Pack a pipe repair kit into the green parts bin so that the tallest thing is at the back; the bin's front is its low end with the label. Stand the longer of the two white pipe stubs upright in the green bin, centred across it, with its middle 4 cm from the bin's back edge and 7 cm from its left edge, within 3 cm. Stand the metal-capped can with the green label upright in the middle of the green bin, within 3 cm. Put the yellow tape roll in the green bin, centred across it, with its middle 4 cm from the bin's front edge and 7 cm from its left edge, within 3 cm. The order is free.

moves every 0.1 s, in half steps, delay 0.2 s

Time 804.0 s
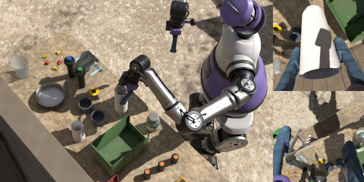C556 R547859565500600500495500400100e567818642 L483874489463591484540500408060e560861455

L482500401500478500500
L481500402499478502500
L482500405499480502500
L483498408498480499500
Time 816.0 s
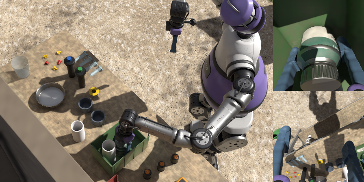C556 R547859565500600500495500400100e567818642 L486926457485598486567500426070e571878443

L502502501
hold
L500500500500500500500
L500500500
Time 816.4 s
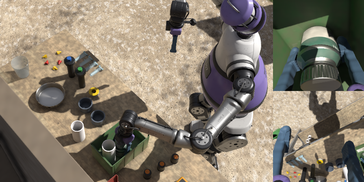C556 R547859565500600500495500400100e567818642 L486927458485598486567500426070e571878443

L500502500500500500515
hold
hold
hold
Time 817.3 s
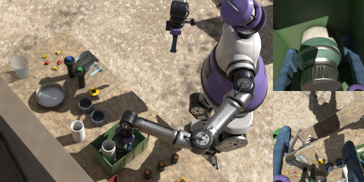C556 R547859565500600500495500400100e567818642 L486926458485598486567500426085e571878443

L509446508
L510428510
L512416511
L511412518e491464504
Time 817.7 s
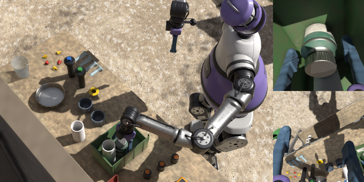C556 R547859565500600500495500400100e567818642 L488917459484598486567500426085e572874442

L509416525500502500500e490464506
L500428537497504501500e485470514
L490442550495508504500
L481460567494510506500
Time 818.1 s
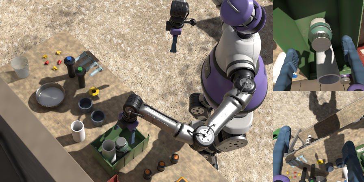C556 R547859565500600500495500400100e567817642 L490896465483598486566500425085e569867444

L474476579494512506500
L468492585493516508500
L467502587493516508500
L467514587495516509500
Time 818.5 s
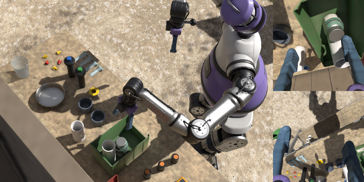C556 R547859565500600500495500400100e567817642 L486890479478596484560500420085e562865452

L467524587495516509500e473504540
L468534585494516510500
L466536584494516510500
L466538584497518510500
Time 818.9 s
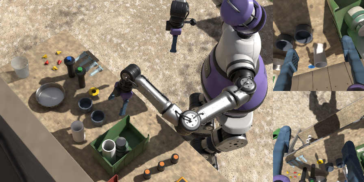C556 R547859565500600500495500400100e567818642 L478894499470594482549500413085e555866462

L468540585497518510500
L469540584496516511500
L469540584496516511500
L469538584497516510500e479512557
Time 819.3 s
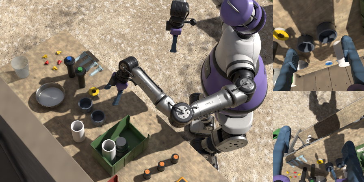C556 R547859565500600500495500400100e567818642 L471903518460590484537500407085e549870474

L469534579499514511500e484510553
L475530569499514511500e489514544
L481526554498512508500e490510538
L487516536
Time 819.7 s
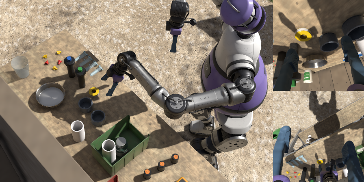C556 R547859565500600500495500400100e567818642 L464912538451586487525500403085e545873486

L491508520501504503500
L495502509
hold
hold
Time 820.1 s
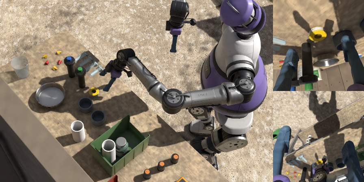C556 R547859565500600500495500400100e567818642 L462914544449585488522500402085e544874491

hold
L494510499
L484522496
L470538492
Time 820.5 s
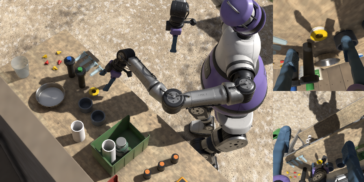C556 R547859565500600500495500400100e567818642 L461916544449585489521500402085e544874491

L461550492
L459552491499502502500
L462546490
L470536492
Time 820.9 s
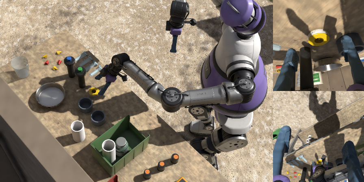C556 R547859565500600500495500400100e567818642 L454925542448585489521500402085e544879497

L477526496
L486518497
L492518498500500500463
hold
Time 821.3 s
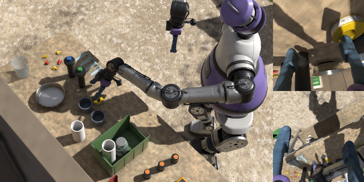C556 R548859565500600500495500400100e567818642 L449930541448584488521499402085e544881503

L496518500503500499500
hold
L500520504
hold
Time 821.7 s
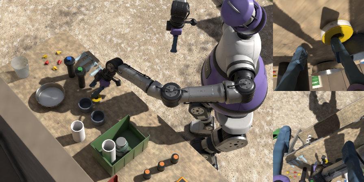C556 R547859565500600500495500400100e567818642 L448930540447584487521498402049e544880504

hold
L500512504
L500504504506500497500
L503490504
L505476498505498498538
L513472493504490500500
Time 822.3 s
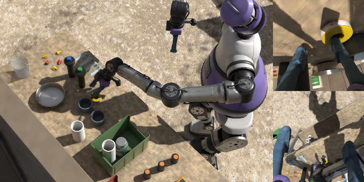C556 R547859565500600500495500400100e567818642 L448929541449585489521500402048e544880503

L521478491503482499500
L528486491501476498500e502488485
L533492491501472498500e500488488
L534494489498470499500
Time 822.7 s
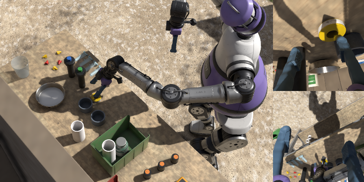C556 R547859565500600500495500400100e567818642 L453924539451586484533502406086e544878499

L532496488498472499500
L523496492500480500500
L515498494501488498500
L506500497501494498500
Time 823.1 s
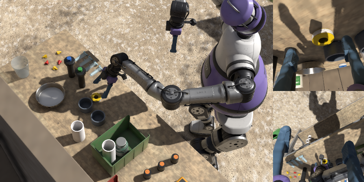C556 R547859565500600500495500400100e567818642 L459923537454585475550501413086e544877497

hold
hold
L493506496497500501500
L485514489
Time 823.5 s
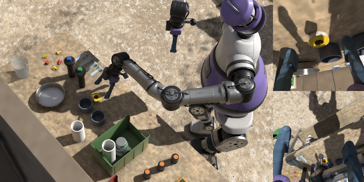C556 R547859565500600500495500400100e567818642 L460923536456586474553502415086e544877497

L477526485497500501500
L470532481497500501500
L473530483497500501500
L482524487
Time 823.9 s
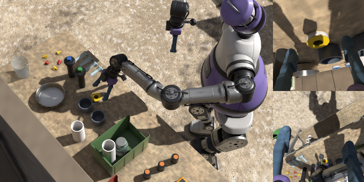C556 R547859565500600500495500400100e567818642 L455928533456585472554500416086e544879501

L489516491
L493510496
hold
hold
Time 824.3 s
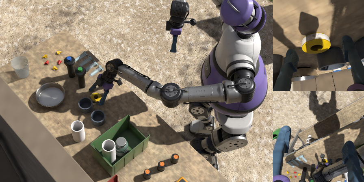C556 R547859565500600500495500400100e567818642 L452932531456585471554499416086e544881504

L500500500500500500462
hold
hold
hold
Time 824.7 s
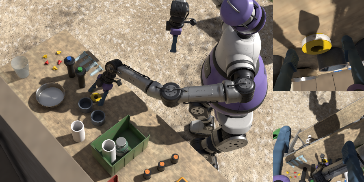C556 R547859565500600500495500400100e567818642 L452932531456585471554499416077e544881504

hold
hold
L502496501
L506490501
L515478497
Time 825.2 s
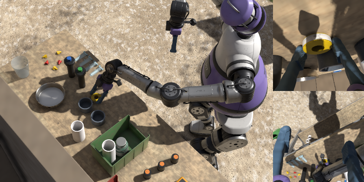C556 R547859565500600500495500400100e567818642 L452932531456585471554499416051e544881504

L524468490
L531458478501498498500
L537448466502496497500e505474438
L544442451503494495500
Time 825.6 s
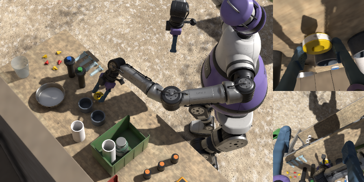C556 R547859565500600500495500400100e567818642 L457925529456585471554500416051e544879495

L546440439503494495500
L545438431503494495500
L546440430503494495500
L546440430503494495500
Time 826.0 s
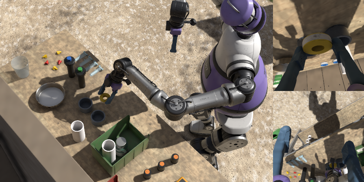C556 R547859565500600500495500400100e567818642 L467912516459587471557500418051e548873478

L548442431503492495500
L550452427503492495500e535478435
L550462423503494495500e542480434
L551474421503494495500
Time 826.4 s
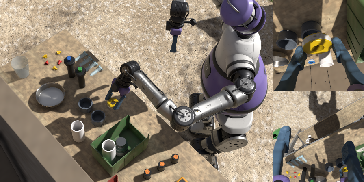C556 R547859565500600500495500400100e567818642 L477899500463588472561500421051e555869462

L555484419503494495500
L555494419503494495500
L552500419502494497500
L544500433502494497500
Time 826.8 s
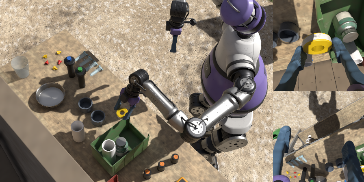C556 R547859565500600500495500400100e567818642 L489895482467590472564500424051e566868447

L537500447502496497500
L525500464
L514500478501498498500
L506500490
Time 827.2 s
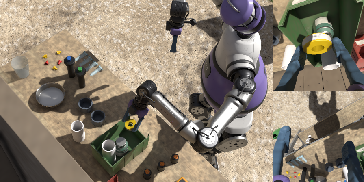C556 R547859565500600500495500400100e567818642 L498895469469591473567500425051e576869439

hold
hold
L500512500
L500526500
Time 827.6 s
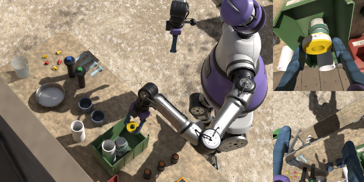C556 R547859565500600500495500400100e567818642 L498895468470591473567500426051e576869438

L498544499e507510495
L498560499e511510492
L499570502
L500572500
